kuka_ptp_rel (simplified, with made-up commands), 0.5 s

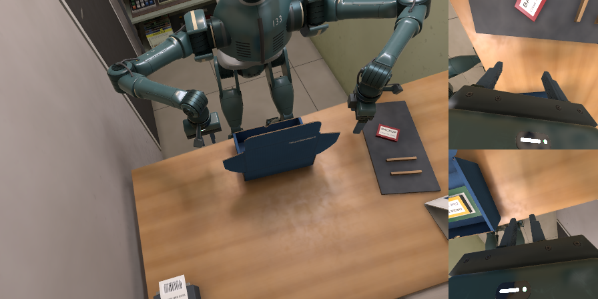R joints 108 57 -95 107 -77 97 -131, 430 -259 122, 0 0 -100, 3 -100 0, 26. L joints 116 49 -111 100 -73 87 -60, 465 242 108, 0 -1 -100, 95 -30 0, 82. Torso joints 260. Base. Camera 960 -185 971, -49 -3 -87, 18 98 -13

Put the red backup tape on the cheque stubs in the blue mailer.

L: PTP_REL {A1 -5.47, A2 8.52, A3 -1.11, A4 -11.52, A5 -5.57, A6 -0.61, A7 -34.81}
